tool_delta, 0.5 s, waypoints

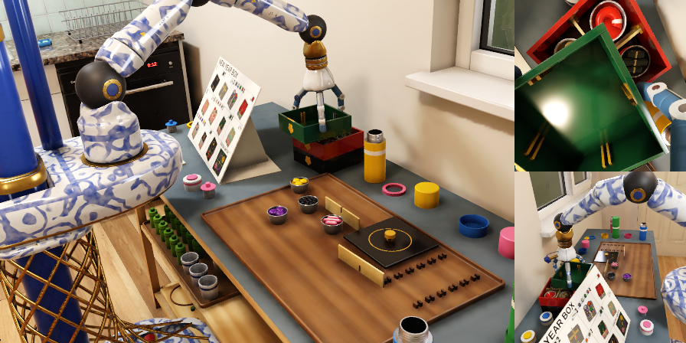R 141 563 1497, 8 100 2, 81 -5 -59, 142, tips 0 -93 138, 43 25 148, -85 48 136. Base. Camera 725, -4 43 90, 100 8 0

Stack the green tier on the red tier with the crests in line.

R523491501502502484487t501527509i472477491m522481512 B500500500
